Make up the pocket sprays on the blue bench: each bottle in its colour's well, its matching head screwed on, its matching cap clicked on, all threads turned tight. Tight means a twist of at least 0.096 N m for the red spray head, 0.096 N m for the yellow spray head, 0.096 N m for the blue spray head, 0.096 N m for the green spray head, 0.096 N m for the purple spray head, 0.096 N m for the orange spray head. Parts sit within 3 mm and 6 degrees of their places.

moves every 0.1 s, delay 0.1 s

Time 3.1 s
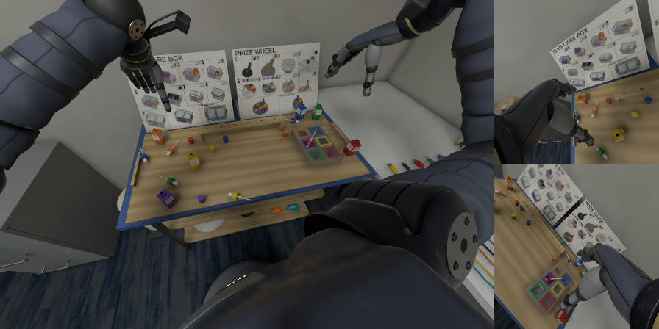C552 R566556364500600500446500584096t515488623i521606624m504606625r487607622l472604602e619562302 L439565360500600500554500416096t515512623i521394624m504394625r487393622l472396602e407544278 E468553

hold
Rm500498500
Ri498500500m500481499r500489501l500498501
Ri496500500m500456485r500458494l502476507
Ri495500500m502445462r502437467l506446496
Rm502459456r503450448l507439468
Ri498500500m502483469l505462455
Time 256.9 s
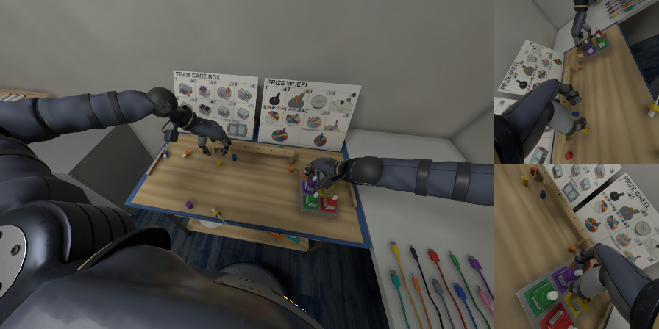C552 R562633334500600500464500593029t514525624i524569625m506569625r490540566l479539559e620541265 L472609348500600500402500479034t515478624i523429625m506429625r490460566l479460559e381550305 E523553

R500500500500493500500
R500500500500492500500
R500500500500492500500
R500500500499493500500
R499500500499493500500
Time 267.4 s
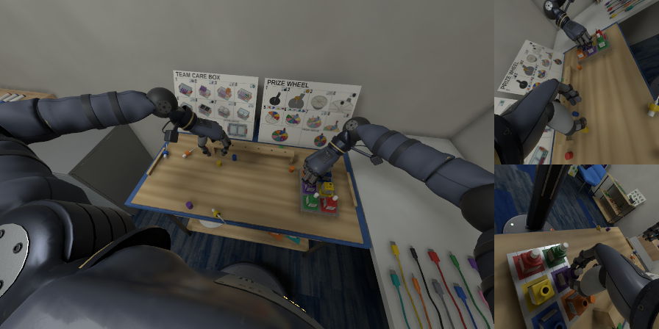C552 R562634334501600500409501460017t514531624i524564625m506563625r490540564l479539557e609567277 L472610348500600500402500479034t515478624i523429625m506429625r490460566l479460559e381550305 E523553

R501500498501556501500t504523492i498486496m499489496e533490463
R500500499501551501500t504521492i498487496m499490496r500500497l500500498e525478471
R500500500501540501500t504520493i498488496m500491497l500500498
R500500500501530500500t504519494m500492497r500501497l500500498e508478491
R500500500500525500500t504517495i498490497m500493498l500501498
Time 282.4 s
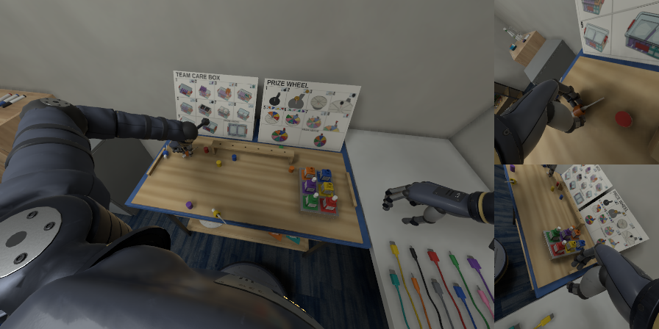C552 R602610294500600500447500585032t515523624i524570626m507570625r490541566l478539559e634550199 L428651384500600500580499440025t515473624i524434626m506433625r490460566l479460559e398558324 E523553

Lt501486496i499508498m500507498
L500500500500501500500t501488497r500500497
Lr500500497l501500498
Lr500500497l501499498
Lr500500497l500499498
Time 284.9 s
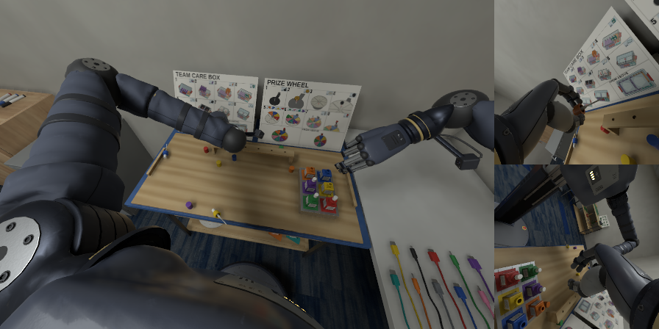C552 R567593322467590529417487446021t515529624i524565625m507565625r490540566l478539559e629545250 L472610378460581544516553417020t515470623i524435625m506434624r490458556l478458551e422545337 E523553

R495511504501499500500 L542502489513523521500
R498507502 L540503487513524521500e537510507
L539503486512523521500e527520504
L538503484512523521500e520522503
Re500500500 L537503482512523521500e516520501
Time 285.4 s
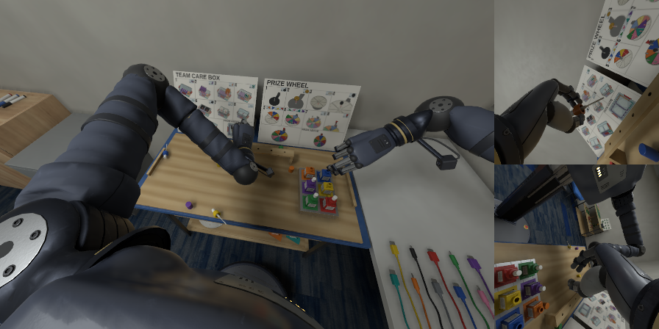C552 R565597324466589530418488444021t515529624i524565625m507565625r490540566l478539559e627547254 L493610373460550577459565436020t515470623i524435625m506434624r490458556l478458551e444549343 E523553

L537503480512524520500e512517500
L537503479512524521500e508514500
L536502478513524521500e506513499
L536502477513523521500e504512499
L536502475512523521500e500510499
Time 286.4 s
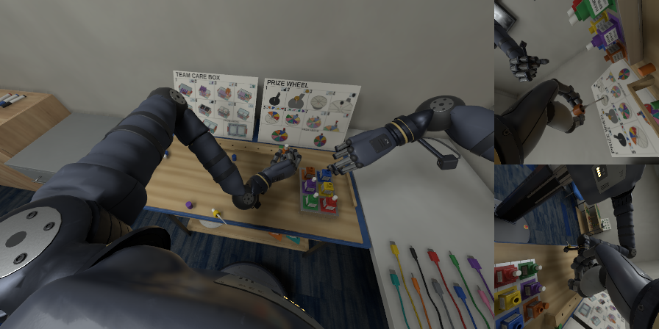C552 R565597324466589530418488444021t515529624i524565625m507565625r490540566l478539559e627547254 L535611347524498597404514525020t515470623i524435625m506434624r490458556l478458551e451562342 E523553

L535500469511523521500e496498500
L534500470511522521500e498495501
L530499474509520518500e501493501
L524498479507516514500t500489497m500504498e503496500
L516498486505511510500e503496500
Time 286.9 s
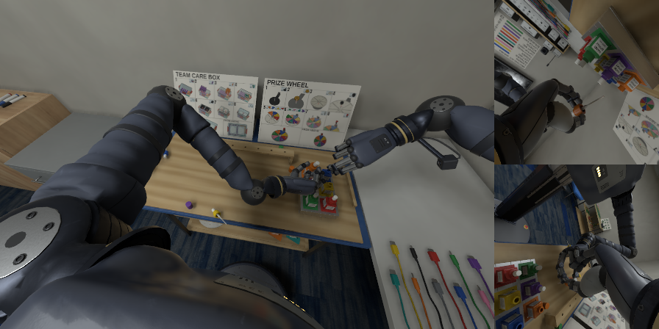C552 R565597324466589530418488444021t515529624i524565625m507565625r490540566l478539559e627547254 L554611331560495580422474557020t516470623i524435625m506435624r490457556l478458551e450561342 E523553

L510499492503507506500e502497500
L505499497501504503500
L502500499
L500500500
hold
hold
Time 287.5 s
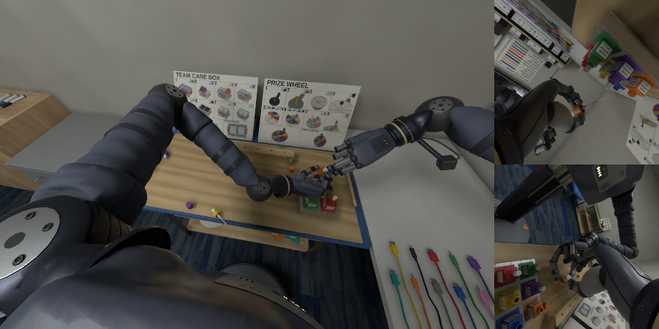C552 R565597324466589530418488444021t515529624i524565625m507565625r490540566l478539559e627547254 L558611328568497574430466563020t515470623i524435625m506435624r490457556l478458551e452560342 E523553

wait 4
R497505503500501499500
R494511506500501497500
R493515506
R494514506
R496510504
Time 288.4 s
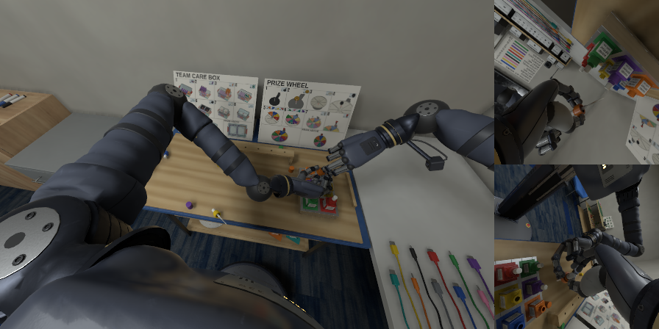C552 R563602326469590530417490444021t515529624i524565625m507565625r490540566l478539559e626548257 L558611328568497574430466563020t515470623i524435625m506435624r490457556l478458551e452560342 E523553

R498506502t500503500i500496500m500496500 L500500500
R499504500t500504500m500495500
R499502500501499499500i500495500m500495500
Rt500503500i500495500m500495500
R500499500500500500500t500503500i500495500m500495500
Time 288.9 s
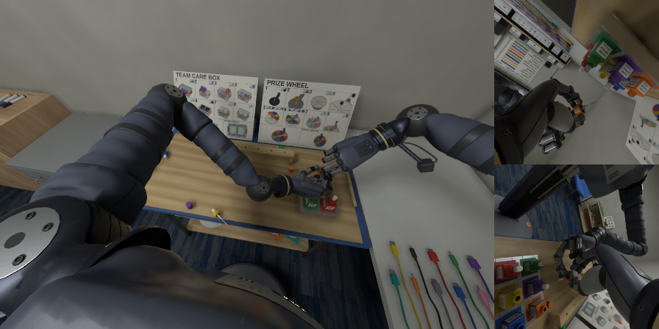C552 R562605327469590530418491444013t515532624i524560625m507560625r490540566l478539559e625550258 L558611328568497574430466563020t515470623i524435625m506435624r490457556l478458551e451560343 E523553

Rt500503500i500495500m500495500
R500500500t500504500i500495500m500495500
R500500500500501500500t500501500i500499500m500499500
Rt500506498i499498498m499498498
Rt501512496i499496498m499495497r500500497l501500497
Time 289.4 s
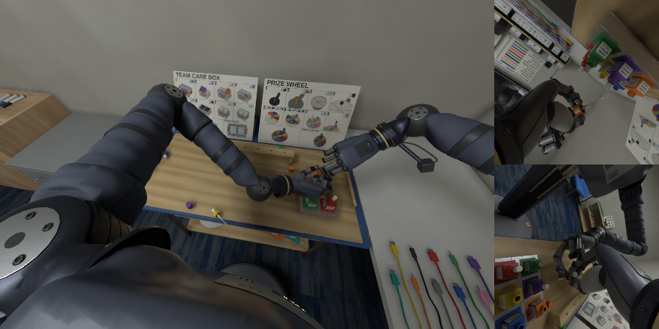C552 R562604327469590530417491445007t515533625i524556626m507556626r490540566l478539559e625550258 L558611328568497574430466563020t515470623i524435625m506435624r490457556l478458551e451560342 E523553

Rt501514495i498494497m499493496
hold
Ri498493498r500500497l501501498
Ri499493498l501501498 Lt501492498i499505499m500504499
Rr500500497l500501498 L500499501t500497500i500502500m500501500
Rr500501497l500500498 L500498502t500501500i500499500m500499500
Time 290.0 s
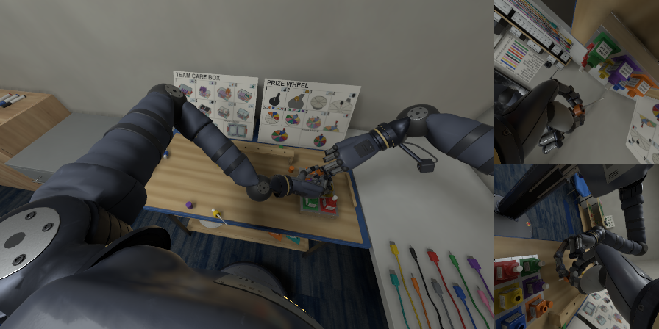C552 R562605327469590530417491445004t515536624i523555625m506555625r490540561l479540555e625550258 L558611328568497574430466563020t515470623i524435625m506435624r490457556l478458551e451560342 E523553

R500500500 Lt500502500i500498500m500498500
Rr500501497l500501498 Lt500503500i500497500m500497500
L500499500t500503500i500497500m500497500
L498499498501500501500
Rr500501499l500501499 L492500491500500500500t500502500i500498500r500501502l500501501
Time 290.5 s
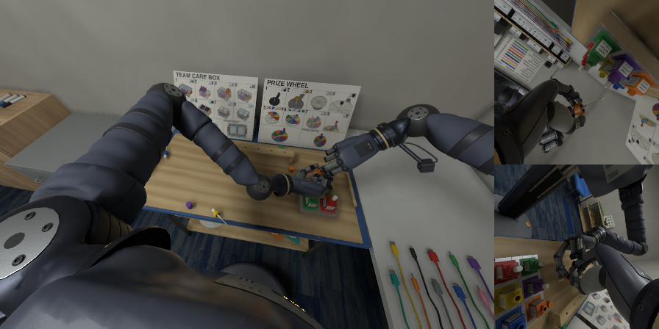C552 R562605327470590530417491445004t515536624i524555625m506555625r490541557l478541552e625550258 L558610328568497574430466563027t515474624i524432625m506431624r490457556l478458551e451559342 E523553

L484501484499500499500t500502500i500498500r500502504l500502503
L475501482496498500500t500503501m500499501r500502507l501502506
R499500501499501499500 L468500487492495500500l500501503e480502499
R500501509496503497500e493495511 L464498505484490501500i500499500m500499501l500500502
R501502518493505495500e487490519 L462497524477486502500r500500502l500500502
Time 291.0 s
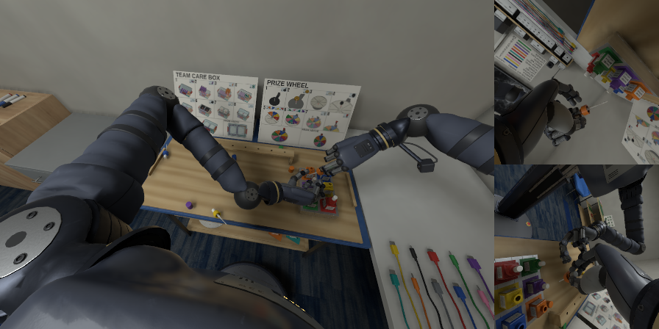C552 R562604327470591530417491445004t515536624i524555625m506555625r490542556l478542551e625550258 L548610322565501576428469562033t514477624i524429625m506429625r490459562l478460556e445561342 E523553

R501503527489508492500 L460496535473484503500r500500502
R501505533486511489500 L460496538472484503500r500500502
R502506537485512487500 L460496535471483503500r500500502l500500501
R502506536485511488500e460505540 L459496532471483503500l500500501
R502507529487509490500 L459496528472483503500e457478477
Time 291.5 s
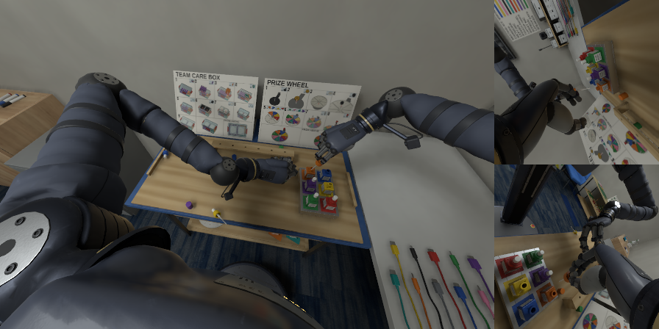C552 R564607341488598513408495460004t515536624i524555625m506555625r490542556l478542551e612546274 L526610338542542580413493549034t514478625i524429625m506429625r490460565l478460558e419550337 E523553

R502508521491507492500 L458496524472483503500e461481475
R501507511496504496500 L458497518472483503500l501501501e465483475
R500507503 L458496513473483503500e470480475
R501506499 L463498507475485502500
R500502500 L467498504478487502500
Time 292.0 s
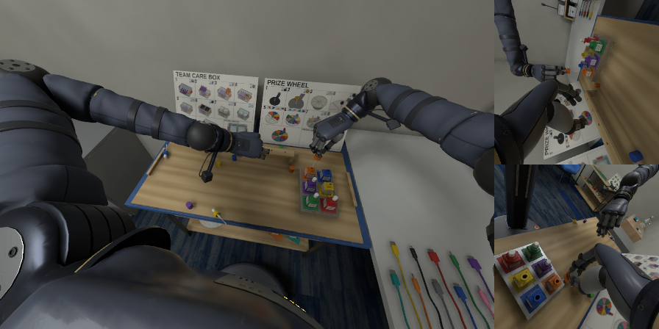C552 R565611350500600499404499471004t515536624i524555625m506555625r490542556l478542551e599550285 L503610349517580557402507520034t514478625i524429625m506429626r490460566l479461559e399540323 E523553

R500500501 L468499504480488503500
R499500501500500499500 L466499504480487503500
R500500500 L463500502478487503500e474520478
L464500500478488502500e474530478
Ri498492497m500494498r500501499 L468500499480489502500e482527483
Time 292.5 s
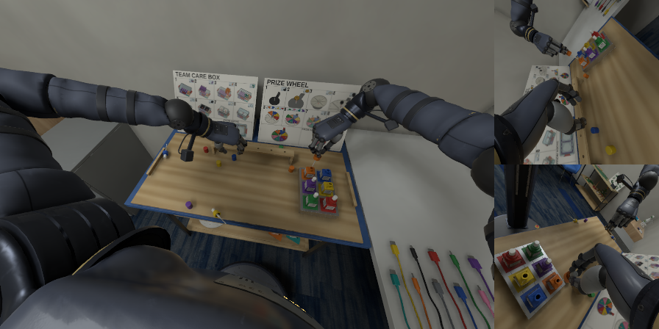C552 R564611350500600500404500471004t515536624i524555625m506555625r490542556l478542551e599550286 L484609350505597525400506493034t514478625i524429625m506429626r490460566l479461559e388537312 E523553

L476499500484492502500e488519488
L484500500489494502500
L491500500494497501500
L496500500497498501500
hold
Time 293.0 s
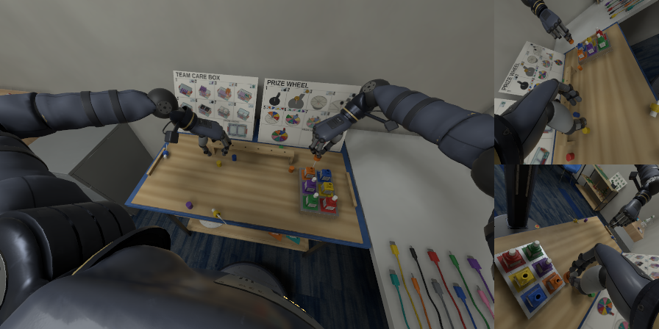C552 R564612350500600500404500471004t515536624i523555625m506555625r490543556l478542551e599550286 L472610349501600501402501479034t514478625i524429625m506429626r490460566l479461559e381546306 E523553

L500500500
hold
hold
hold
R501502500499500503500
R503505500499500506500
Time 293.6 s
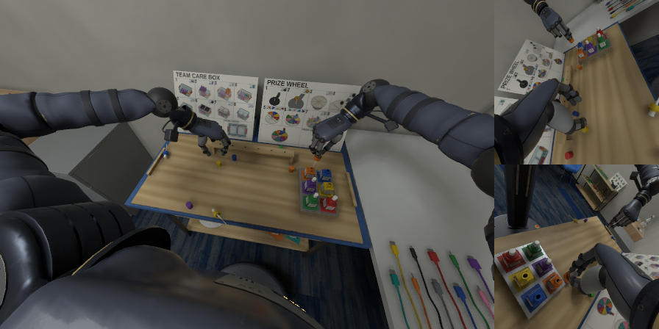C552 R565612350500600500404500471004t515536624i523555625m506555625r490543556l478542551e599550286 L472610349500600500402500478034t514478625i524429625m506429626r490460566l479461559e382546306 E523553

R502511500
R501516500
R499521500
R499525499
R500523500
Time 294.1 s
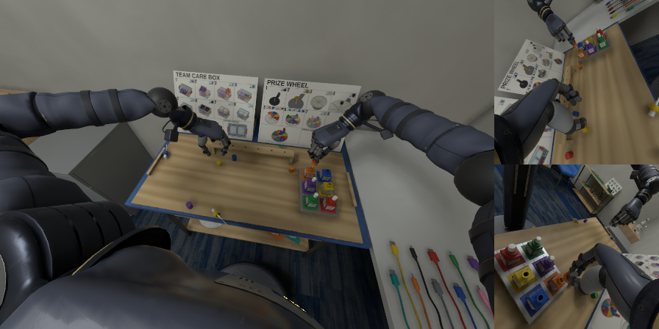C552 R565620350495600499405495471004t515536624i523555625m506555625r490543556l478542551e598556286 L472610349500600500402500478034t514478625i524429625m506429626r490460566l479461559e382546306 E523553

R500519500e497516500
R500514500
R500511499
R500506500500500500500t500512496
hold
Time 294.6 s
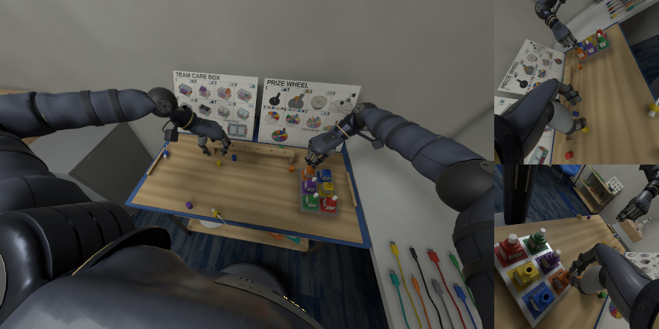C552 R565628350495600499405495471004t515536624i523555625m506555625r490543556l478542551e596563286 L472610349500600500402500478034t514478625i524429625m506429626r490460566l479461559e381546306 E523553

hold
hold
hold
Re501507498
Re501512497
Re500513498
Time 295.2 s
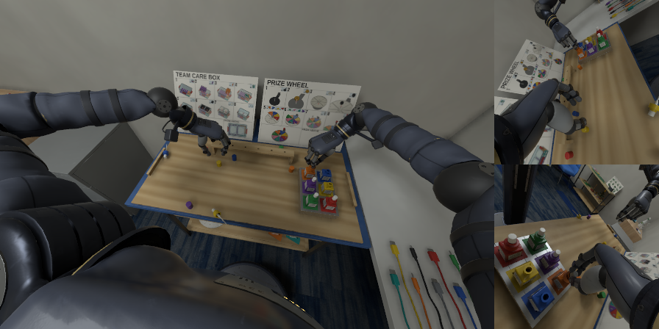C552 R565628350495600499405495471004t515536624i523555625m506555625r490543556l478542551e596564287 L472610349500600500402500478034t514478625i524429625m506429626r490460566l479461559e382546306 E523553

Re499512498
R500502499499509500500
R501502499500522500500
R502502499500536500500
R501502499500548500500
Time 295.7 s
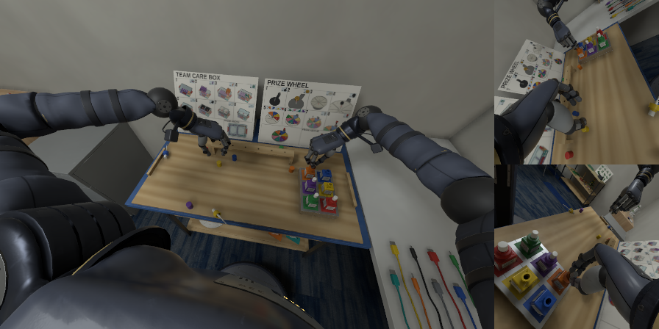C552 R565628350495600500401495491004t513536624i523554625m506555625r490543556l478542551e602569282 L472610349500600500402500478034t514478625i524429625m506429626r490460566l479461559e382546306 E523553

R500502499500550500500
R500503498500546501500
R500503499500541501500
R500503499500536500500t503512497m500493497
R500503499500531500500e508478494
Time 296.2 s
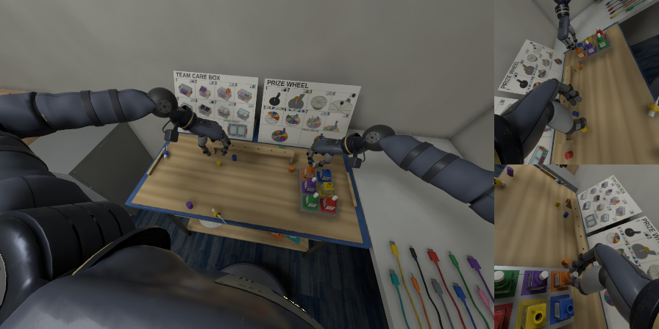C552 R565628350496600503425495566004t513536624i523554625m506555625r490543556l478542551e619566266 L472610349500600500402500478034t514478625i524429625m506429626r490460566l479461559e382546306 E523553

R500502499500529501500e504475499
R500503499500528501500
R500503499500529500500t504513496
R500503499500532500500
R500503499500534500500
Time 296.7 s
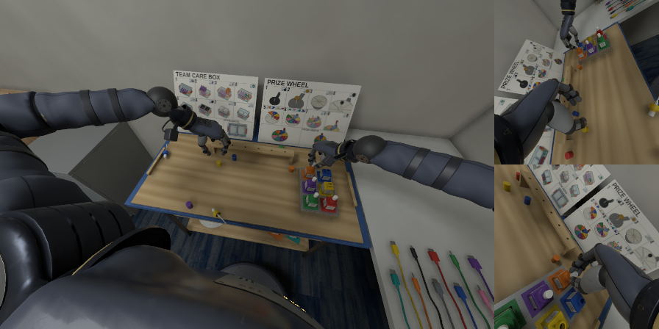C552 R565628350498600505469495595004t513536624i523554625m506555625r490543556l478542551e621557264 L472609349500600500402500478034t514478625i524429625m506429626r490460566l479461559e382546306 E523553

R500503499500538500500
R499503500500546500500e482512521
R499503500500553500500
R499503501499557500500
R499503500499558500500e459514535
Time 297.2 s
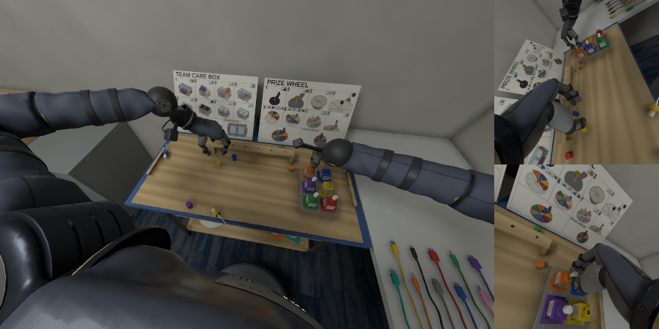C552 R565628350501600505547495588004t513536624i523554625m506555625r490543556l478542551e614563272 L472609349500600500402500478034t514478625i524429625m506429626r490460566l479461559e382546306 E523553

R500502500499557499500
R500502500499557499500t505513496
R499503500499557499500e451507528 L500500500
R499503500499557499500e451488528
R499503500499557499500e452484524
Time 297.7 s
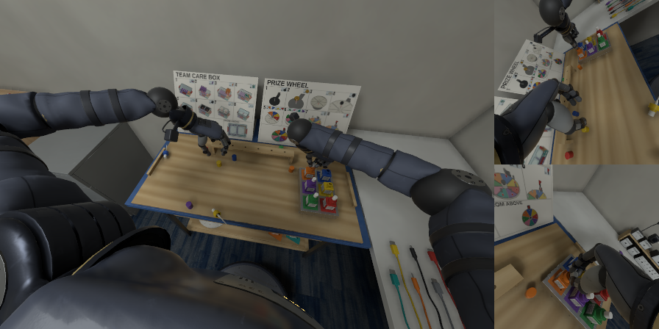C552 R564628350504600501600496504004t514536624i523554625m506555625r490543556l478542551e592570288 L472610349500600500402500478034t514478625i524429625m506429626r490460566l479461559e382546306 E523553

R500502500500554500500e456494518
R500502500500544500500e463498512
R500502500499531500500t503508498i499496499m500496498
R500502500500515500500t500501500i500499500m500499500e485498504
Rt500499500i500501500m500501500 L500500500
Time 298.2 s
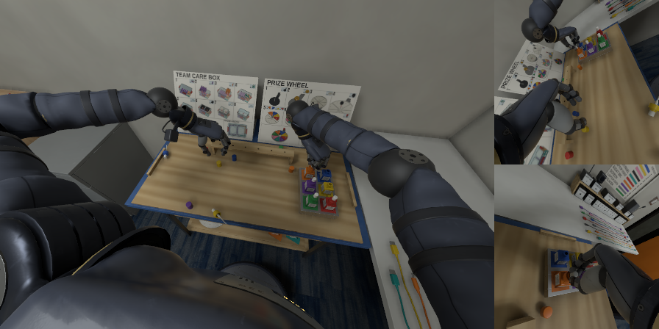C552 R564628350504600497574495433005t514535624i523555625m506556625r490543556l478542551e571566296 L472610349500600500402500478034t514478625i524429625m506429626r490460566l479461559e381546306 E523553

Rt500497500i500502500m500502500
Rt500496500i500504500m500504500
Rt501494500i500508500m500508500r500499501l500499501
R500501499t501491500i501514499m500515500r500499502
Rt501494500i500511500m500512500r500498506l500498503
